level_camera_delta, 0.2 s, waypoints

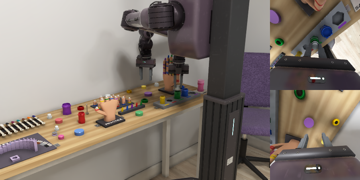R 61 507 1758, 0 100 0, -93 0 37, 48. L 237 510 1616, 0 100 -1, 99 0 -14, 21. Base. Camera 1364, 0 31 95, 100 1 0

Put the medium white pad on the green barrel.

R499501499500500500500 L499501499500500500497 B500500500
